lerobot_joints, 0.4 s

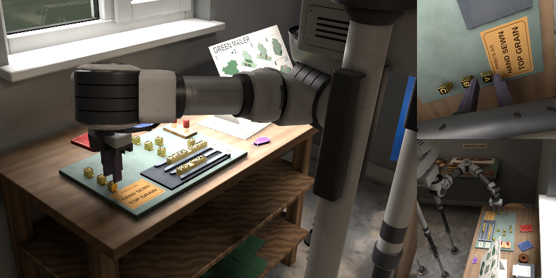R joints -71 98 105 112 88 73 52, 680 131 63, 0 -1 -100, -100 3 0, 28. Torso joints 608. Base. Camera -117 678 618, 60 -67 -44, -73 -68 3
{"j1.pos": -70.5, "j2.pos": 97.7, "j3.pos": 104.8, "j4.pos": 111.5, "j5.pos": 87.9, "j6.pos": 73.1, "j7.pos": 52.1, "grip.pos": 25, "t1.pos": 607.9, "forward.pos": 0.0, "left.pos": 0.0, "turn_left.pos": 0.0}

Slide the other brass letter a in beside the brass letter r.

{"j1.pos": -69.9, "j2.pos": 96.1, "j3.pos": 107.0, "j4.pos": 110.7, "j5.pos": 90.1, "j6.pos": 71.7, "j7.pos": 52.9, "grip.pos": 25, "t1.pos": 607.9, "forward.pos": -0.1, "left.pos": 0.0, "turn_left.pos": 0.0}
